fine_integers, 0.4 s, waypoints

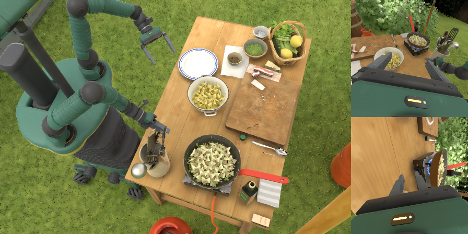R 509 2 110, 78 -8 -62, 62 0 78, 35. L 445 293 363, 68 -56 -47, -64 -77 -1, 110. Base. Camera 879 -616 1572, -21 43 -88, 96 27 -9
50901,188,11036,16922,16290,7403,3493,44475,29315,36311,22933,-8360,13750,11000,0,0,0

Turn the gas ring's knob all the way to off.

59017,-3155,5943,14925,12838,6795,3493,44471,29298,36313,22919,-8379,13758,11000,0,0,0
